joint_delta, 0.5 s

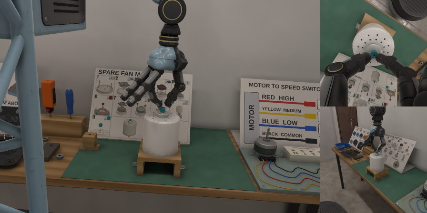R joints -7 58 -39 117 -109 -35 -24, 564 -233 1022, -1 1 -100, -50 87 2, 8, tips 0 -17 176, 30 123 159, 0 14 178, -30 123 159. Torso joints 798. Base. Camera -286 -278 1285, 95 6 -32, 9 -99 6

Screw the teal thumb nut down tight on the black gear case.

R451536439499549447965499t500500500i500503497m500499500r500502498
